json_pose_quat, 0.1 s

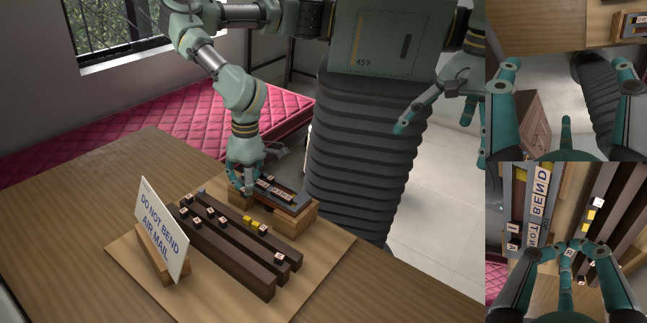R 458 -264 127, 4 4 -100, 81 -59 1, 11, tips 0 -8 147, 14 6 148, -16 7 149. L 462 110 344, 0 0 -100, 0 -100 0, 142, tips 0 82 147, 71 -41 147, -71 -41 147. Base. Camera 1075 -83 659, -78 -24 -58, -30 95 0
{"right": {"position": [0.458, -0.264, 0.127], "rotation": [0.010, -0.891, -0.453, -0.028], "gripper": 0.011, "thumb": [0.000, -0.008, 0.147], "index": [0.014, 0.006, 0.148], "middle": [-0.016, 0.007, 0.149]}, "left": {"position": [0.462, 0.110, 0.344], "rotation": [0.000, -1.000, -0.001, 0.001], "gripper": 0.142, "thumb": [0.000, 0.082, 0.147], "index": [0.071, -0.041, 0.147], "middle": [-0.071, -0.041, 0.147]}, "base": [0.000, 0.000, 0.000]}

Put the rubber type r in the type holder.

{"right": {"position": [0.435, -0.243, 0.138], "rotation": [0.011, -0.968, -0.244, -0.059], "gripper": 0.000, "thumb": [0.000, -0.008, 0.146], "index": [0.006, 0.005, 0.146], "middle": [-0.009, 0.006, 0.146]}, "left": {"rotation": [0.001, -1.000, -0.001, 0.002]}}
